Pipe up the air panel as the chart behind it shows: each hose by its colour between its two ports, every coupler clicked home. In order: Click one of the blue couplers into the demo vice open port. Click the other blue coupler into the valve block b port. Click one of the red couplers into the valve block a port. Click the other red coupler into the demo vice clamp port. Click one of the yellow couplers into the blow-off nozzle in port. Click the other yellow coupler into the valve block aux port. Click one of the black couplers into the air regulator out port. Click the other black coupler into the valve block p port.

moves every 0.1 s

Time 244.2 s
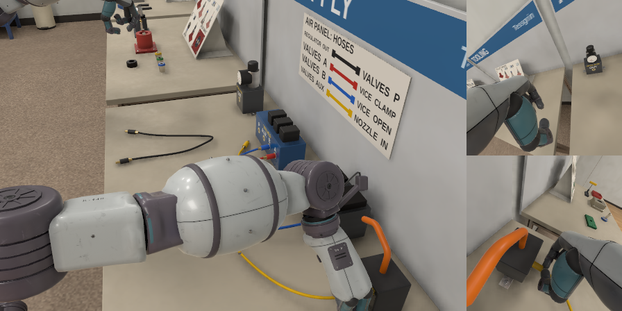C534 R552660367510597520528517405000t525546633i528568636m509554584e433588337 L403598585500600500435500424013t524465633i526418635m508446593e285581607

R498502500
Rt501512494i503488493m500501499
hold
R499501500i502487493m500501498
R501500501t499507496i499492495m500500501
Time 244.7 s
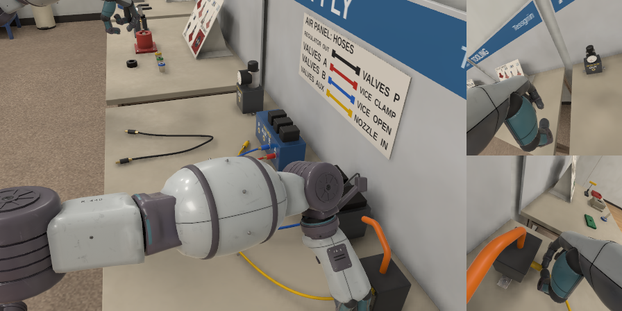C534 R551661367509598520528517405000t526546633i530568636m509555583e433588337 L403598585500600500435500424013t524465633i526418635m508446593e285581607

R502501501t499496499i498504498m500499506
R500501501t500489500i499513499
R499500500t500487501i498515500
R498497499t500491501m500500506
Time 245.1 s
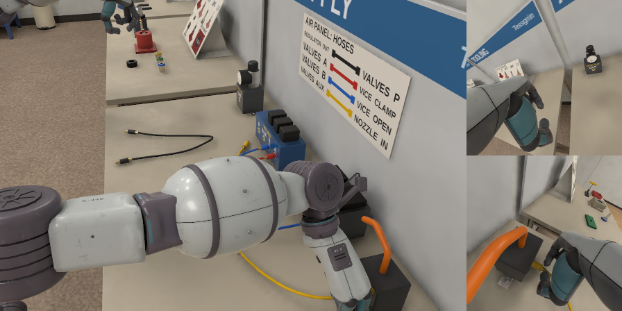C534 R551661367509598520528517406009t524537633i526579635m509554588e433588337 L403598585500600500435500424013t524465633i526418635m508446593e285581607

R497494498i499504500
R495490497
R492486495i500499500e493491491
R482484493
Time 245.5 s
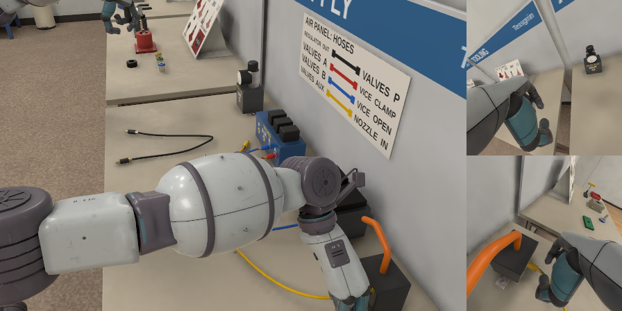C534 R550657366509598520528517406014t524534634i526583635m509554593e431586334 L403598585500600500435500424013t524465633i526418635m508446593e285581607

R472484493
R467488500500499500500t500501500
R467491512499497500500
R474495530498495500500
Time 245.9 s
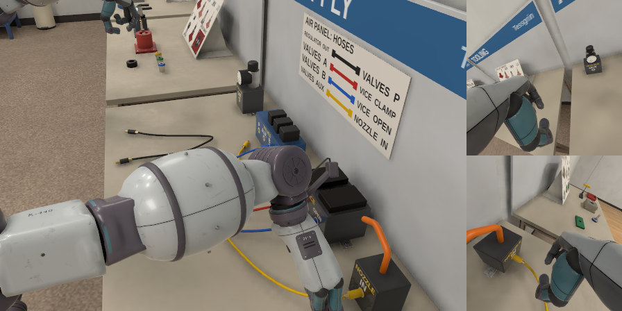C534 R536651366510598519530516406013t524534633i526582635m509554593e423584322 L403597585500600500435500424013t524466633i526418635m508446593e285581607

R481499545497493500500e504494507
R485501553497492500500e509491515
R486501555497492500500e511491519
R486500554498492499500e512491521
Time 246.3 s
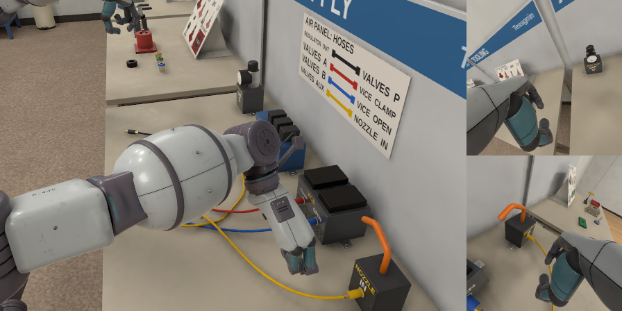C534 R528650387510598516541511409013t524535633i526582635m509554593e426581327 L403598585500600500435500424013t524465633i526418635m508446593e285581607

R486500553498492499500
R486499553498492499500
R486501553497492499500
R486501554497492499500
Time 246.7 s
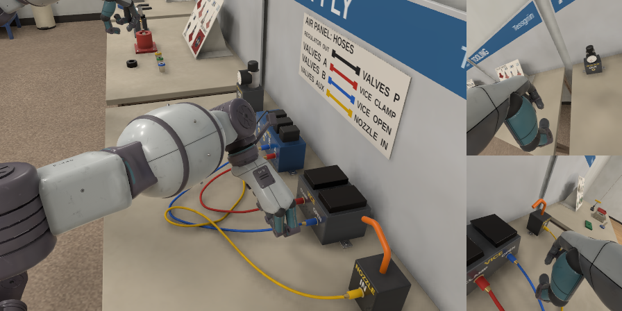C534 R522650410510599513552506414013t524535633i526582635m509554593e431578337 L403597585500600500435500424013t524465633i526418635m508446593e285581607

R486500554498492498500e513492530
R487499553498493498500e512490532
R486499553498492498500e512491534
R486501553498492498500
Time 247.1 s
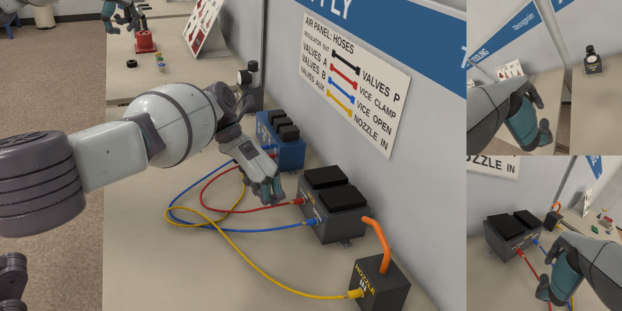C534 R516650431512599511560501420013t524535633i526582635m509554593e436574351 L403598585500600500435500424013t524465633i526418635m508446593e285581607

R486501553498492498500
R486501553498492498500
R486499554498492498500
R486500554498492498500e507494539
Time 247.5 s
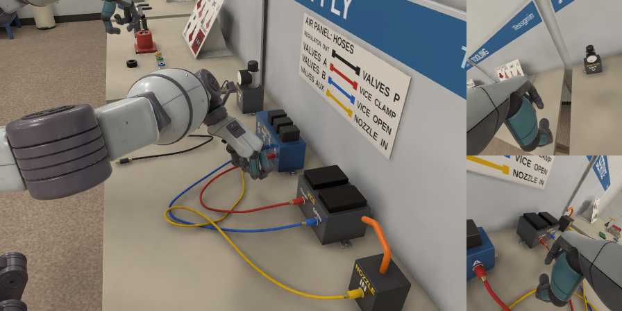C534 R509651457514599508570496429013t524535633i526582635m509554593e441573367 L403598585500600500435500424013t524465633i526418635m508446593e285581607

R486500553499492497500e506495540
R486500553499492497500e505497541
R486500553498492497500e504499541
R486500553498492497500e502498542
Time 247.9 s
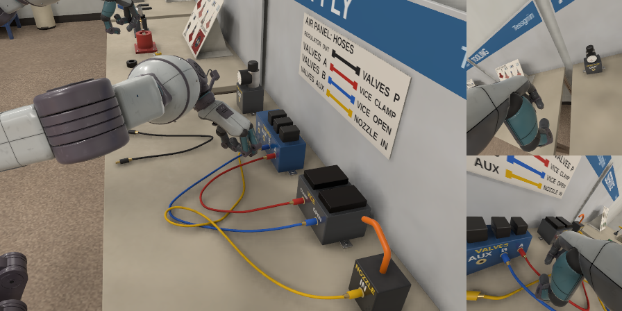C534 R503651480517598507578491438013t524535633i526582635m509554593e443571386 L403597585500600500435500424013t524465633i526418635m508446593e285581607

R486501552499492497500e500497540
R488502550499493498500
R492504546499494498500
R501512534500495498500
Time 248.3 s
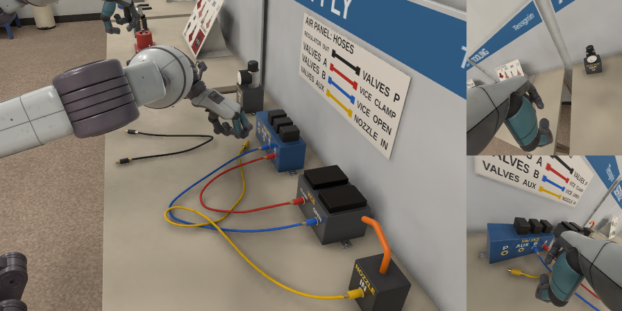C534 R498651502520598507584487447013t524535633i526582635m509554593e442571404 L403597585500600500435500424013t524465633i526418635m508446593e285581607

R509517522500497498500
R511516511
R509511504
R505506501
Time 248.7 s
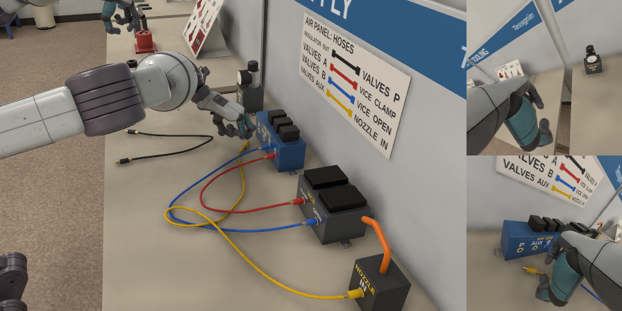C534 R501658509521598507585486449013t524535633i526582635m509554593e443576411 L404598585500600500435500424013t524465633i526418635m508446593e285581607

R502502500
hold
hold
hold
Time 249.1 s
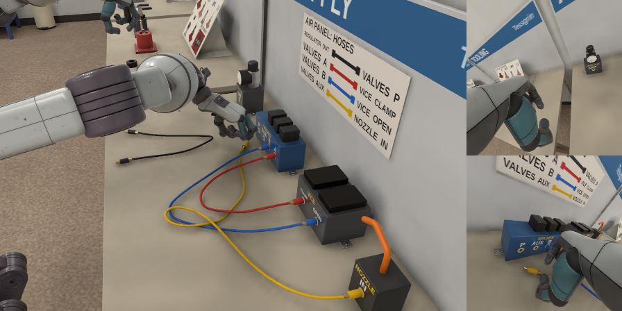C534 R502659509521597507585486449013t524535633i526582635m509554593e443576411 L403598585500600500435500424013t524465633i526418635m508446593e285581607

R503504503500501500500
R506508506500503500500
R508514508500504500500
R509517509500504500500
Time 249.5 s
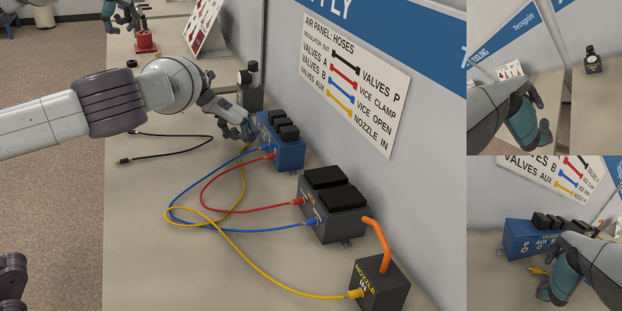C534 R504663511521598506583486446013t524535633i526582635m509554593e443579415 L403598585500600500435500424013t524465633i526418635m508446593e285581607

R506515507
R503512504
R501508502
R501506501t500501500i500499500
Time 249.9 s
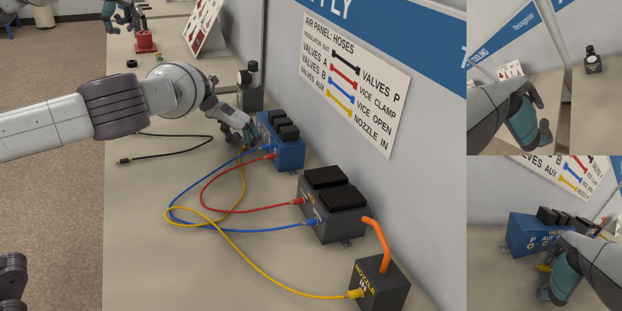C534 R506667513521598506582486444013t524535633i526582635m509554593e443584419 L403598585500600500435500424013t524465633i526418635m508446593e285581607

Rt500504500i501495500
R500503500
Rt500503500i501495500
Ri500495500
